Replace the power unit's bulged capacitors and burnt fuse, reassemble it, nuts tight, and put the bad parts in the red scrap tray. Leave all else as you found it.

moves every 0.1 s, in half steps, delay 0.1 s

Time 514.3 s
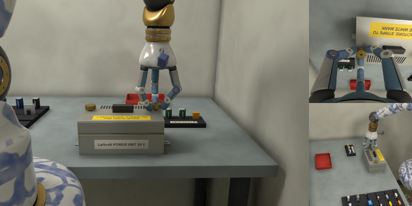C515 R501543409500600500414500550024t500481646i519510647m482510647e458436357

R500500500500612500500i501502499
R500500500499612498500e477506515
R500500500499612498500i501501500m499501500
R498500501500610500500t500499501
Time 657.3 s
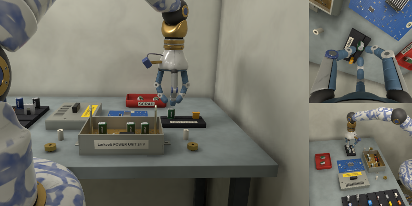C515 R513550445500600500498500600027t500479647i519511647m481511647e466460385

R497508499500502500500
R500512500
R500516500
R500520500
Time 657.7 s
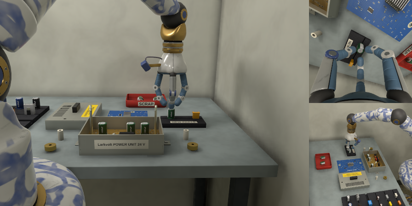C515 R513552445500600500500500600027t500479647i519511647m481511647e465461386

R500520500
R500516500
R500512500
hold
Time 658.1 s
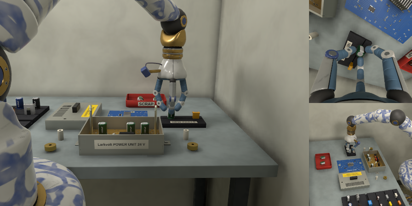C515 R513556445500600500500500600027t500479647i519511647m481511647e466462387

hold
hold
Rt500505500i495497500m504498500
hold
Rt500505500i495497500m504497500
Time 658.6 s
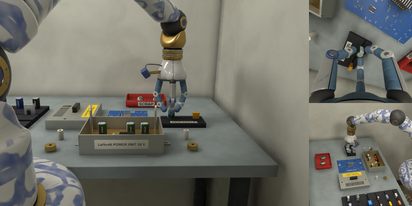C515 R513557445500600500500500600023t500481647i517510647m483510647e466463387

Ri495497500m502499500
Rt500505497i493496496m507496496
Rt500515492i481489487m519489488
Rt500519489i477487483m524486484
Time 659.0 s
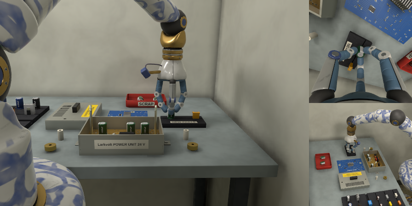C515 R513557445500600500500500600018t500483646i514508647m484509647e466463387

Rt500518491i478488485
hold
hold
hold
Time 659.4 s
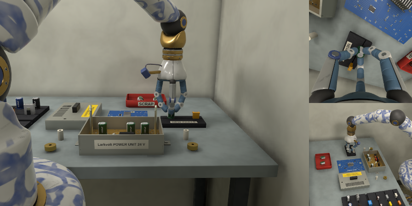C515 R513557445500600500500500600016t500485646i513507646m485509646e466463387

hold
R500494500
R500482500
R493468492
R480454481
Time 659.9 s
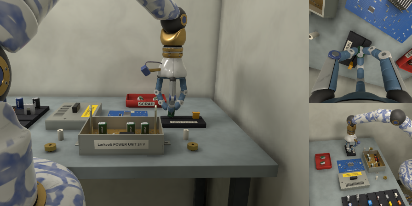C515 R512554445500600500500500600016t500485646i513507646m485509646e466462386

R464450468500498500500
R448456451t500518490i477488485m524486484
R437466441t500519489i475487483m525485482
R432474435498498501500t500522487i473486480m528483479
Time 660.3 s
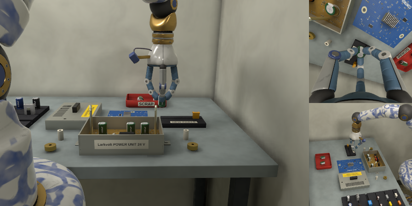C515 R503545437500600501499499600016t500485646i513507646m485509646e460451379

R432482435t500524485i470484477m531482476e456450442
R429488434498498501500
R429494434498498501500t500523486
R432500435498498501500
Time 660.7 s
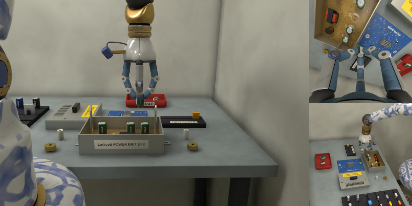C515 R488541423500600501498499600015t500485645i513507646m485509646e450439365

R439510445498498501500
R454518459498498501500
R474524473
R490526490
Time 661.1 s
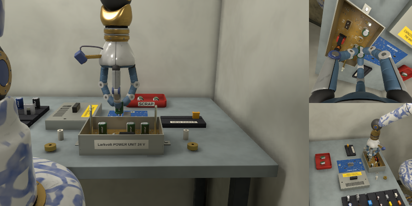C515 R476544412500600501496499600015t500485645i513507646m485509646e447433353

R497520499
hold
hold
hold
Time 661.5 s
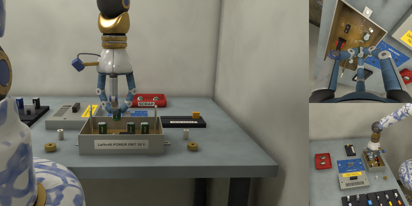C515 R476547411500600500496500600015t500485645i513507646m485509646e446434355

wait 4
Ri469485477
hold
hold
R499510498501500497500
R499522498
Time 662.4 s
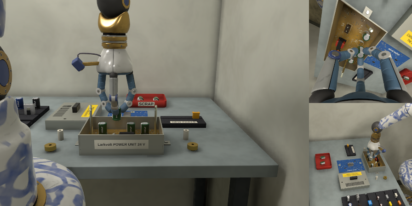C515 R476547411500600500496500600015t500485645i513507646m485509646e446434355

R499526498
R499526498
R500522500
R500516500
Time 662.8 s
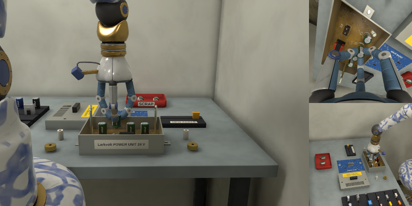C515 R475553411501600500496500600015t500485645i513507646m485509646e446435358

R500512500
R500510500
R500510500
R500514500
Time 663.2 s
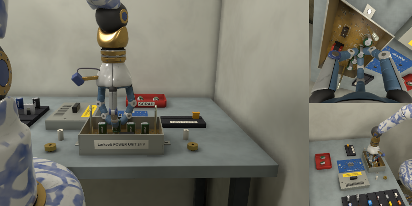C515 R475556411501600500496500600015t500486645i513508646m485509646e446436360

R500518500
R500522500
R500522500i471482477m531482477
R500518500
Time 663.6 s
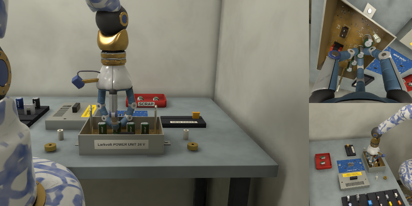C515 R476557411501600501496499600015t500486645i512508645m485508646e447437361

hold
R500514500
R500506500
R499500498
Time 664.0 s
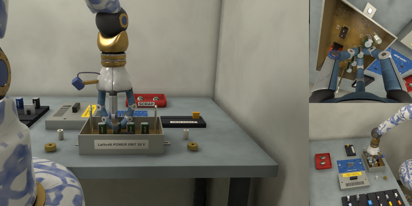C515 R476558411501600501497499600015t500486645i512507645m485508645e447437361

R499498498
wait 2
Rt500512494i484491490m517490490
Rt500501500i499500500m501500500
R500500500t500499500i501500500m499500500
R500500500t500498500i501500500m499500500
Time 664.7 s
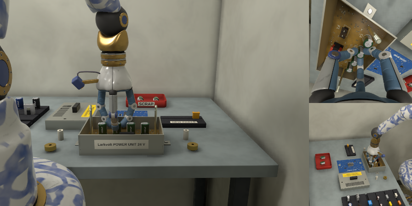C515 R476557411501600500496500600018t500484646i513508646m483509646e447437361

Rt500498499i501500499m499500499
Rt500498499i502500499m499501499
hold
Ri502500500
R500488500
R500468500
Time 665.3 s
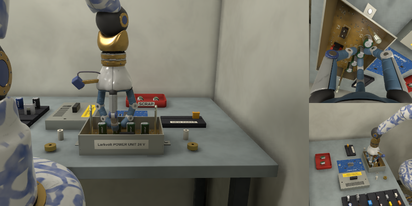C515 R476557411501600500496500600022t500481645i515509645m481510646e447437361

R500456500500516500500t500500501i503501501
R501454497500548500500t500498501m500500501
R498456497500568500500t500498501i502502501
R497458495497576499500t500498501
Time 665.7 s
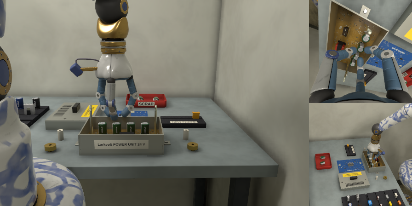C515 R476549411501600500513499599024t500481645i517510646m481510646e446434355

R498458492497576499500t500498501i501501500
R497460490497576499500i501500500e486492478
R496462484497576499500m500501500e486492476
R495462482497576499500
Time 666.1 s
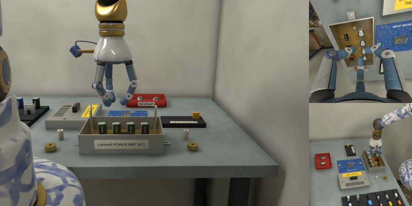C515 R475540409501600498565501576027t500478646i518511646m481510647e443432350

R494464481499576498500
R492468477498576497500
R491476471498576497500
R489490465498574497500
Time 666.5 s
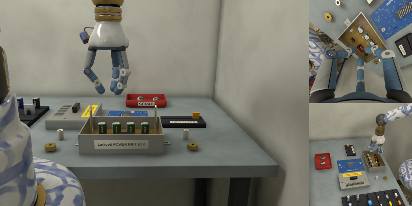C515 R473532404501600497596500529027t500478647i519511646m481511647e443430342

R489506467496574497500
R490522474496576497500
R494534481498576497500
R496540484497576495500
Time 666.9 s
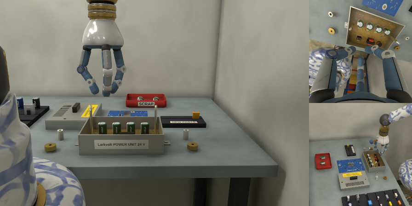C515 R471533397500600494596498472027t500478647i519511646m481511647e444428337

R497540490497576495500
R497540495499576494500
R497542495499574494500e468512541
R498542497499574494500
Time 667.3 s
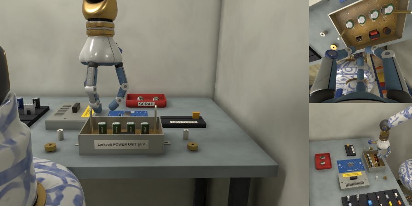C515 R470542395500600492565493424027t500478647i519511646m481511647e441430343

R499540498499574494500
R502538499499570494500
R500530500499552494500
hold
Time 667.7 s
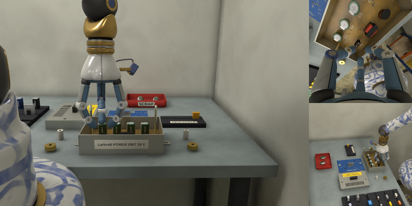C515 R470551394500600490514490402027t500478647i519511646m481511647e433434353

R500502500500504500500
hold
hold
Rt500495500i493496501m507495501
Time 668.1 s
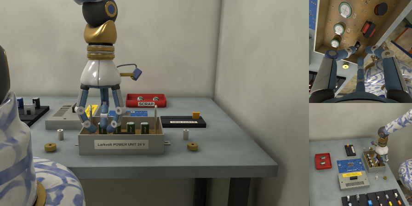C515 R470553394500599489504489401027t500478647i519511646m481511647e432435355

hold
Ri492496500m508495500
hold
hold
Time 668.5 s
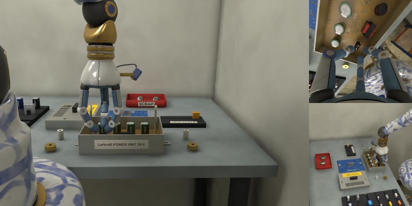C515 R470553394500599490504490401021t500474647i513507647m487507648e432435355

hold
hold
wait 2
R500510500
R501520502
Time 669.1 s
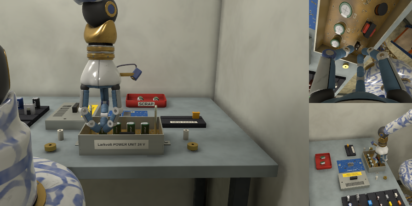C515 R470553394500599490504490401017t500473646i510506647m490506647e432435355

R501526502
R500526500
R500520500
R500514500
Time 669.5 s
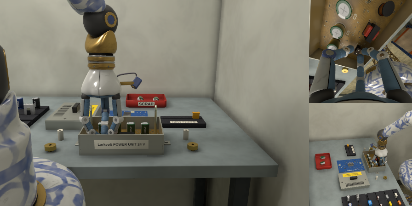C515 R470559395500599489504489401017t500473646i510506647m490506647e431438360

hold
hold
hold
Rt500510502i492495496m508496496
Rt500517497
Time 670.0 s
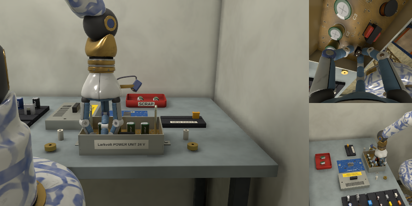C515 R470560394500599489504489401017t500473646i510506647m490506647e431438361

Rt500518495m508495495
Rt500522490i495497497
Rt500522489i491493494m507495495
Rt500522488i488490491m511491492
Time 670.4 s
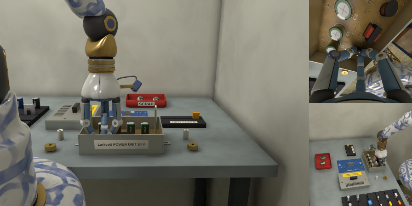C515 R470560395500599490504490401006t500483647i506505645m494505645e431438361

Rt500523487i489487490m512487490
Ri490485490m511485490
Ri491483490m510484490
Rm509483490
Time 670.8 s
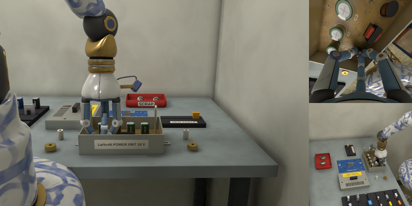C515 R470560395500599490504490401005t500485647i506506645m494506645e431438361

hold
hold
R501482497
R501466497
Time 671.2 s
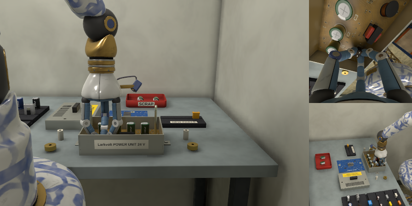C515 R470560395500599490504490401005t500484647i506505645m494505645e431438361

R499448498
R501444502500496500500
R505456520503486501500
R510470543505474502500
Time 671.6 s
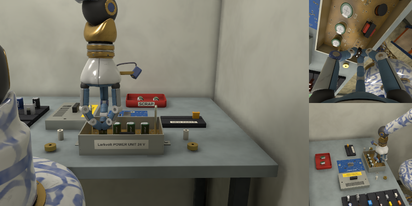C515 R470551395500600490506490401004t500484647i506504645m494504645e432434353

R518480570507458501500
R525484589510446501500
R528488599512444500500
R529492601512442498500
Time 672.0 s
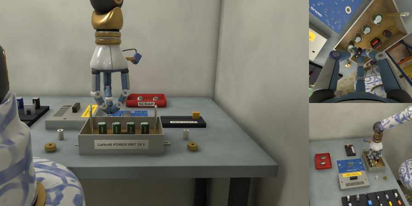C515 R474545409501600496534496406004t500484647i506504645m494504645e435436357

R527496602513440495500
R527496602513440495500
R529498601513442495500
R527500602512442493500
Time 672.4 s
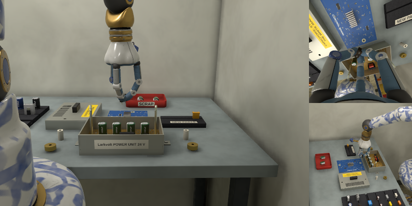C515 R480544431504600505571501430004t500484647i506504645m494504645e439442369

R527500602513442490500
R527502602513442490500
R529502601512442489500
R530504602511442487500
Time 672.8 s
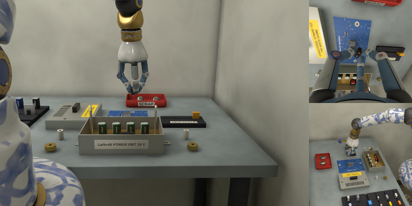C515 R486544454505599515594500467004t500484647i506504645m494504645e446450380

R528506603512442484500
R527510602512442484500
R526512600511444482500
R526516596511446482500
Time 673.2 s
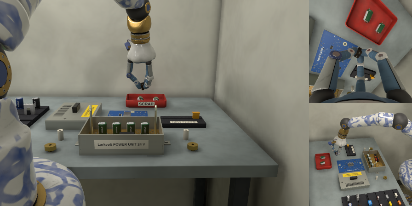C515 R492545476507597524599490510004t500485647i506504645m494504645e454463390

R521520575510456485500
R514522549508470489500
R507514526505484493500
hold
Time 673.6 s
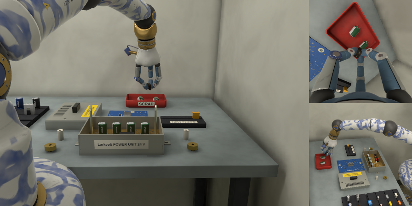C515 R497549493508594532589479540004t500485647i506504645m494504645e462480398

hold
hold
R500514504
R502528508
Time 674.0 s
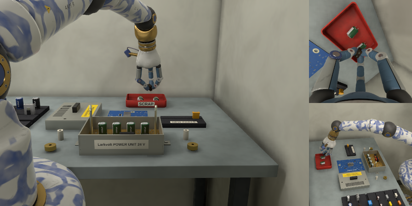C515 R497549494509594533588477542004t500485647i506504645m494504645e463481398

R502538508
R501540506
R501532502
R500522500
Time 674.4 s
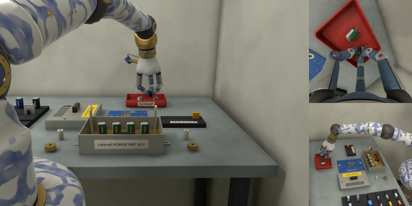C515 R497557496509594533588477542004t500485647i506504645m494504645e463486400

R500510500
hold
hold
Rt500506496i504501499m496501499
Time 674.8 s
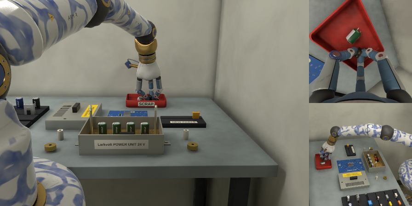C515 R497560496509594533588477542004t500485647i506504645m494504645e463487400

Rt500491498i507504500m493504500
Rt500491497
Rt500491497i508503499m492503499
Rt500491501i508504501m492504501
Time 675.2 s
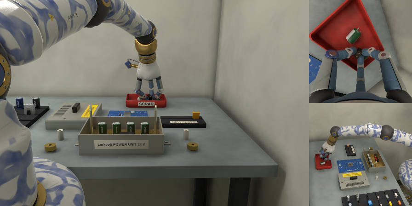C515 R497560496509594533588477542015t500479645i511507644m489507644e463487400

Rt500496503i505502502m496502502
Rt500499503i502501503
Rt500502501
hold
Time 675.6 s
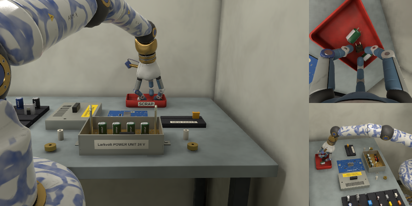C515 R497560496509594533588477542029t500472646i518510646m483510646e463487400

hold
hold
hold
hold
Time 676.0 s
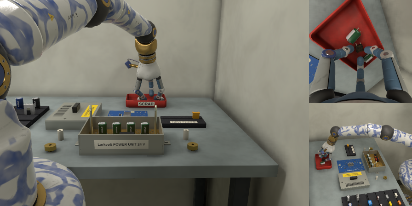C515 R497560496509594533588477542028t500473646i517510647m483510646e463487400

hold
R500488500
R500476500
R502466499
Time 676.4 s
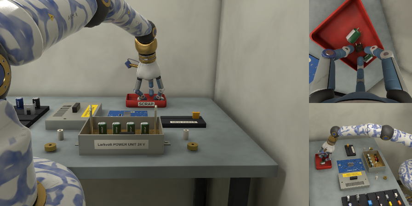C515 R497559496509594533588477542028t500473646i517510647m483510646e463487400

R503460496499504503500
R511458482499522510500
R521460468498544517500
R533468452496558521500
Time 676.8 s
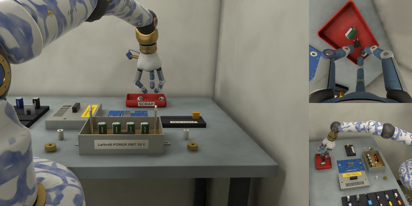C515 R498551494508594532591480536028t500473646i517510647m483510646e464483398

R542480440495564524500
R546488435495568524500
R545492433494570522500e502470483
R546496431493570520500
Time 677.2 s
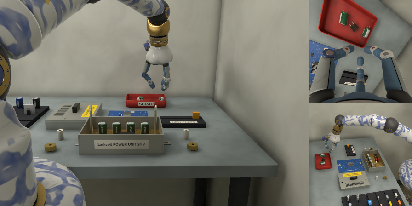C515 R507546482506596526599497489028t500473646i517510647m483510646e466474394

R547498432492568518500
R547502432493568516500
R545506433493570516500
R545508433493570516500
